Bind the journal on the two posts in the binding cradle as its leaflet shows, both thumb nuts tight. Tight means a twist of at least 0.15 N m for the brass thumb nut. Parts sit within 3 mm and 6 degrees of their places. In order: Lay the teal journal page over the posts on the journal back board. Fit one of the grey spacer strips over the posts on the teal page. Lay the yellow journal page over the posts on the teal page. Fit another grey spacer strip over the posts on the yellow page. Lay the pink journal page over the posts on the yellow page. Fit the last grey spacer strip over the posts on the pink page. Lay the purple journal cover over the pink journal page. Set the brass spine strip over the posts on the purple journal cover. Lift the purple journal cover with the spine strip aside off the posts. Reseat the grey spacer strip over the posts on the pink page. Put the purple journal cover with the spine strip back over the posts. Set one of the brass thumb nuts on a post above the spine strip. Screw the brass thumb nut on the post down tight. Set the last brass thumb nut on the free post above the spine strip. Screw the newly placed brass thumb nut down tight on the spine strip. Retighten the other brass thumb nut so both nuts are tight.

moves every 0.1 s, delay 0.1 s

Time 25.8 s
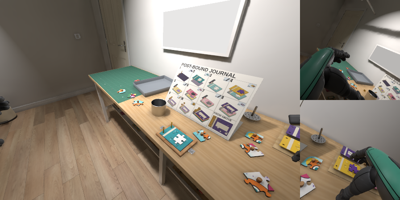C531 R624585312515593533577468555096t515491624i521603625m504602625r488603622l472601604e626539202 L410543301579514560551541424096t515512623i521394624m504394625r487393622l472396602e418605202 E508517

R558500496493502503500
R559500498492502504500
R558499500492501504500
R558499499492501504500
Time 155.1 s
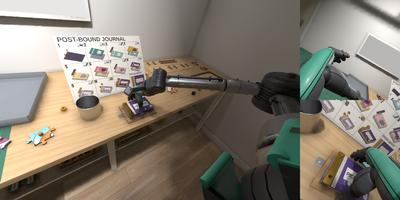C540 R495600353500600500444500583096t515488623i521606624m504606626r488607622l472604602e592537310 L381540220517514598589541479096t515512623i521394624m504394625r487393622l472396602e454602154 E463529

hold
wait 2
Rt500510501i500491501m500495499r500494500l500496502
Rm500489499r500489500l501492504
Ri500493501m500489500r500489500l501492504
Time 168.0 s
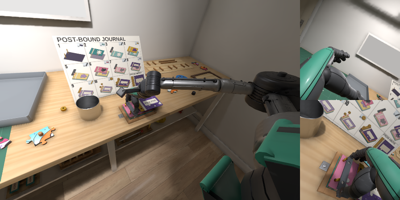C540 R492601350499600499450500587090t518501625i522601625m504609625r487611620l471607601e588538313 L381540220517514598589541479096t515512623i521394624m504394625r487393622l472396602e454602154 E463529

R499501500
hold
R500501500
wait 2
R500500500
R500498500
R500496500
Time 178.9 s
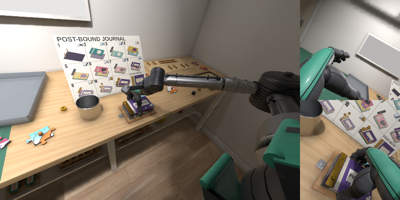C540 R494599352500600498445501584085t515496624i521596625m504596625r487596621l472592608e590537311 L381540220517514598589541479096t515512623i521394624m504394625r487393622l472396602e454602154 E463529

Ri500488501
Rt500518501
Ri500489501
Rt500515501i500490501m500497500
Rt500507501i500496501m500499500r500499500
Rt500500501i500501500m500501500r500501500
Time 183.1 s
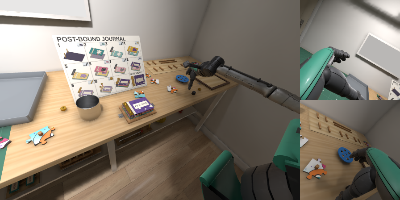C540 R571582401503596527509473596096t515487623i521606624m504606625r487607621l472604602e610540289 L381540220517514598589541479096t515512623i521394624m504394625r487393622l472396602e454602154 E463529

R547501532489512502500
R547501532489512502500
R542508528490511502500
R535517524492509501500
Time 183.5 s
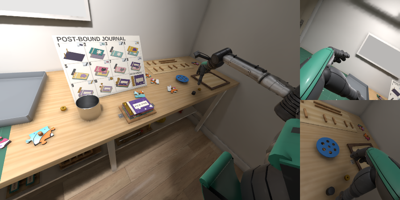C540 R591582414501600510526490596096t515487623i521606624m504606625r487607621l472604602e601537301 L381540220517514598589541479096t515512623i521394624m504394625r487393622l472396602e454602154 E463529

R527523518494507500500
R517526511497505500500e472503520
R508526505
R503519502
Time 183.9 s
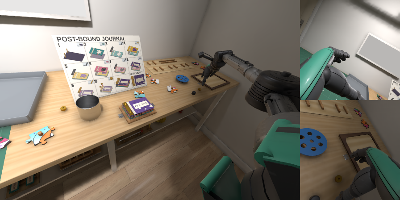C540 R603591421499600499536501593096t515487623i521606624m504606625r487607621l472604602e588537313 L381540220517514598589541479096t515512623i521394624m504394625r487393622l472396602e454602154 E463529

R500512501
R499505501
hold
hold
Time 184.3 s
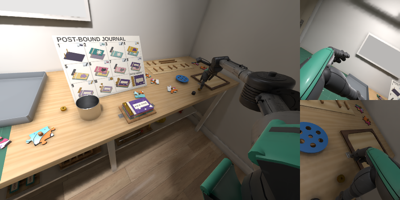C540 R603597422500600500536500593096t515487623i521606624m504606625r487607621l472604602e585539315 L381540220517514598589541479096t515512623i521394624m504394625r487393622l472396602e454602154 E463529

hold
hold
Ri498500500m500487500r500495501
Ri496500500m500461491r500470499l501485506
Ri495500500m502443468r502439477l504454502
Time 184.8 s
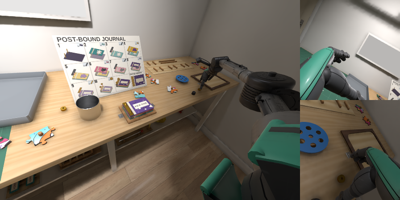C540 R603597422500600500536500593096t515487623i520606624m504599625r487604622l472604603e585539315 L381540220517514598589541479096t515512623i521394624m504394625r487393622l472396602e454602154 E463529

Ri496500500m502454454r503441451l507437478
Rm503477460r501467448l505453454
Rr501493468l502481460
Rl500500479
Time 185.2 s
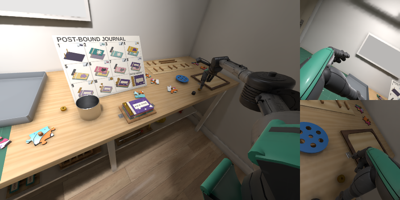C540 R603597422500600500536500593073t515487623i516606624m506544578r490540572l479537573e585539315 L381540220517514598589541479096t515512623i521394624m504394625r487393622l472396602e454602154 E463529

Rl501500495
R500500499t500504501i500496501r500500499l501500496
R500501499500501500500t500510502i500490502r500500499
R501502499t500511501i500489501
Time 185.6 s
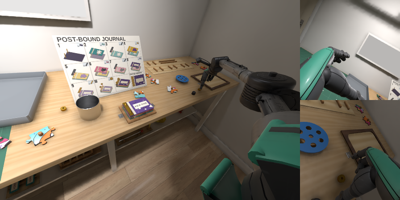C540 R603597421500600500537500593069t515490624i516603624m507543575r490540567l479538561e586539315 L381540220517514598589541479096t515512623i521394624m504394625r487393622l472396602e454602154 E463529

R501503499500501500500t500513500i500487500
R501502499500502500500t499511500i499488500
R500502499t499512500i499487500
R500502499500502500500t500513500i500487500
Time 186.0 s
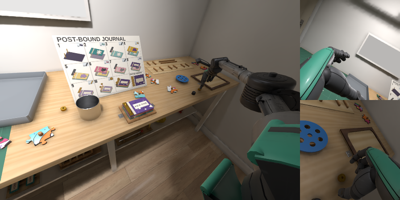C540 R603599421500600500539500592045t515505624i515587625m507543575r490540566l479539560e586539314 L381540220517514598589541479096t515512623i521394624m504394625r487393622l472396602e454602154 E463529

R500503499t500512500i500488500
R500503499500501500500t500510500i500495500
R501503499500501500500t500507500i500495500
R501502499500502500500t500501500i500495500m500500499
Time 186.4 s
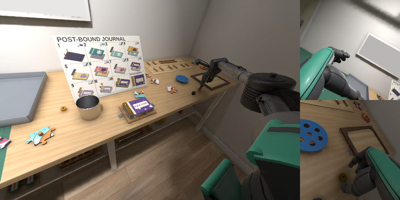C540 R603600421500600500540500591025t515519625i515575625m507543575r490540566l479539560e586540314 L381540220517514598589541479096t515512623i521394624m504394625r487393622l472396602e454602154 E463529

R500502499i500499500
R499503499500501500500t500501500i500499500
R500503499500502499500t501511498i501491498m500500499r500500498l500501498
R501502499t500501500i500499500m500500501r500500499l500500499
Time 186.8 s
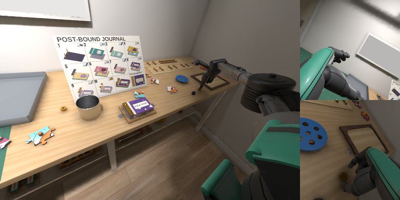C540 R603601420500600500542500591022t515520625i515572625m507543574r490540566l479539560e586540314 L381540220517514598589541479096t515512623i521394624m504394625r487393622l472396602e454602154 E463529

R500502499500502500500t500500501r500500501
R500502499t499497501r500500501l500500501
R500502499500501500500t500499500
R500502500500501500500
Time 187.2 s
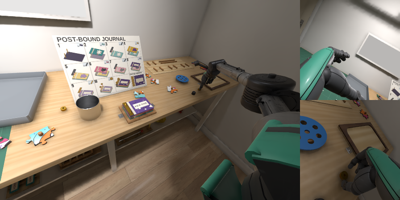C540 R604602420500600500545500589020t515522625i515571625m507543575r490540566l478539559e586540314 L381540220517514598589541479096t515512623i521394624m504394625r487393622l472396602e454602154 E463529

R500503499500502500500
R500503499
R501504499
R500505500
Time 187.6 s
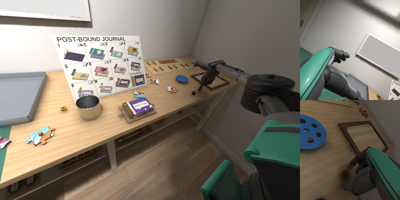C540 R604603420500600500546500589020t515522624i515571625m507543575r490540566l478539560e586540314 L381540220517514598589541479096t515512623i521394624m504394625r487393622l472396602e454602154 E463529

R500505500
R500505500
R500505500
R500505500
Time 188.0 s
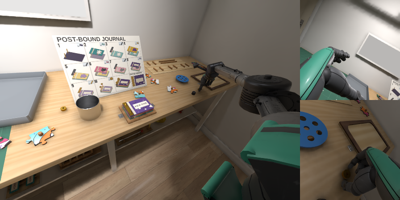C540 R604606420500600500546500589020t515522624i515571625m507543575r490540566l478539560e586541314 L381540220517514598589541479096t515512623i521394624m504394625r487393622l472396602e454602154 E463529

hold
R500501500
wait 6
R500499500t500503500i500498500
R500499501t500509500i500492500
Rt500502500i500498500
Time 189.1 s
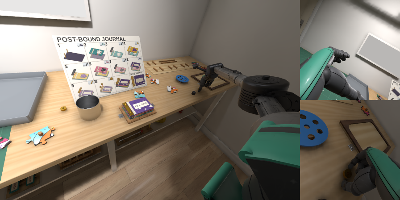C540 R604607420500600500546500589019t515522624i515571625m507543575r490540566l478539560e585542315 L381540220517514598589541479096t515512623i521394624m504394625r487393622l472396602e454602154 E463529

Rt501506499i501494499m500500498r500500499l501500499
Rt500502500i500498500m499500500r500500501l501500500
Rt500504500i500496500r500500501
Rt500503500m500500501
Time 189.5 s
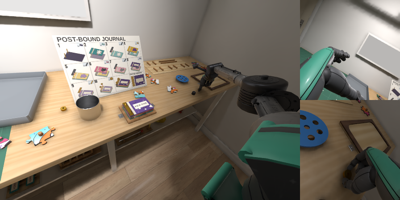C540 R604607420500600500546500589010t515529624i516564625m506543574r490540566l479539559e585542315 L381540220517514598589541479096t515512623i521394624m504394625r487393622l472396602e454602154 E463529

Rt500501500i500499500
Rt500505498i500495498m500500499r500500498l500500499
Rt501510497i501490497m500500497r500500497l500500497
Rt501512496i502488496
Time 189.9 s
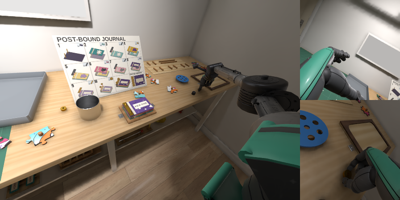C540 R604607420500600500546500589008t515530624i515563625m506543574r490540566l479539559e585542315 L381540220517514598589541479096t515512623i521394624m504394625r487393622l472396602e454602154 E463529

Rm500500497r500500497l501500497
R501497500m500500497r500500497l501501497
R501489500t501511497i501489497m500500497r500500497
R499478499m500500497r500500497l500500498
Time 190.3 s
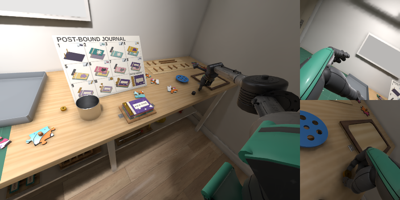C540 R604606420500600500546500589007t515531624i516562625m506544570r490540562l479540555e585542315 L381540220517514598589541479096t515512623i521394624m504394625r487393622l472396602e454602154 E463529

R491467495500496500500m500500497r500500497l500500498
R483461490500492500500
R472471484500487501500m500500497r500501497l500501498
R463487479499483501500
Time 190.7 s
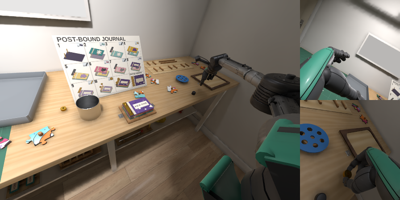C540 R599592418500600501540499592007t515531624i515562625m506544567r490540559l479540553e591538311 L381540220517514598589541479096t515512623i521394624m504394625r487393622l472396602e454602154 E463529

R459497477499480500500m500500497
R458499477499479501500
R458499477499480501500m500501498r499501499l500501499
R458499476499480501500
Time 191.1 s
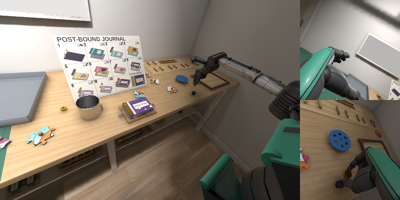C540 R583590408501600500513500599007t515531624i515562625m507544563r490541557l479541552e601537302 L381540220517514598589541479096t515512623i521394624m504394625r487393622l472396602e454602154 E463529

R458500476499480501500
R459500477499480501500r500502499
R458500477499480501500
R459500477499480501500
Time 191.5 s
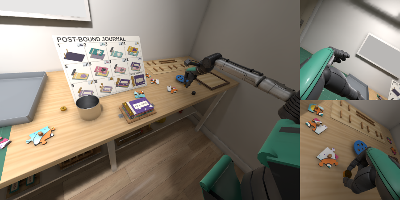C540 R565590399501600500485500599007t515531624i515562625m507545563r490542556l478542551e605538298 L381540220517514598589541479096t515512623i521394624m504394625r487393622l472396602e454602154 E463529

R458499477499479501500
R459499477499480501500
R459499476499480501500
R459499477500480501500
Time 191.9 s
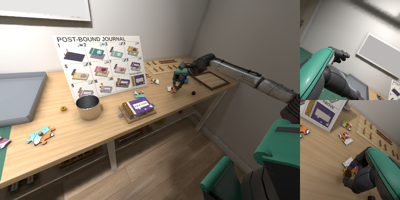C540 R548590389501600500457500590007t515531624i515562625m507545563r490543556l478542551e605538297 L381540220517514598589541479096t515512623i521394624m504394625r487393622l472396602e454602154 E463529

R459499477500480501500
R459499477499480501500
R459498477499480501500
R459498477499480500500
